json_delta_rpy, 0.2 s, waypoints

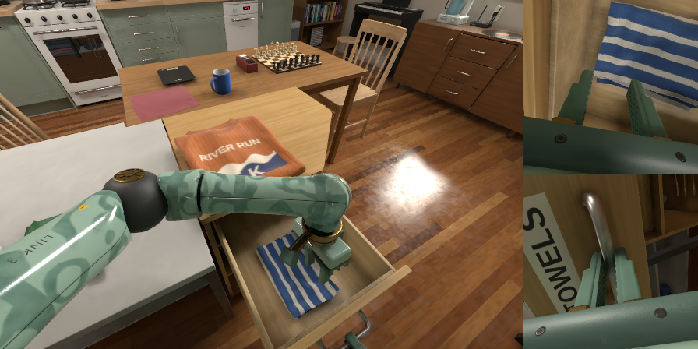R 278 -195 635, 84 41 -36, -31 -17 -93, 12. L 395 -121 739, -19 -9 -98, 87 45 -21, 37. Base. Head 0 46. Camera 219 0 1217, 70 0 -72, 0 -100 0

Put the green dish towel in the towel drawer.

{"right": {"position": {"x": 2.7, "y": 1.1, "z": 0.5}, "rotation": {"roll": 0.2, "pitch": -0.2, "yaw": -0.1}, "grip": 0.06}, "left": {"position": {"x": 9.7, "y": 7.5, "z": 16.7}, "rotation": {"roll": 0.3, "pitch": -0.4, "yaw": -0.1}}, "base": {"forward": -0.3, "left": 0.0, "turn_left": 0.0}}
